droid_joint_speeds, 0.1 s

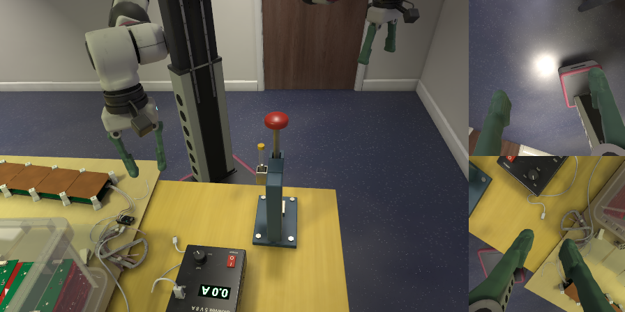R joints 48 35 48 28 -94 11, 552 -460 240, 12 -4 -99, -34 -94 0, 35. L joints 53 7 64 12 -115 13, 562 213 260, 0 0 -100, 0 -100 0, 100. Torso joints 866. Camera 1034 -562 609, -66 41 -63, 58 81 -9

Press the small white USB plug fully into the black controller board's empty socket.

[-0.06, -0.04, -0.04, -0.02, 0.11, -0.01, 0.65, -0.06, -0.02, -0.03, -0.03, 0.09, -0.02, 0.00, -0.078]
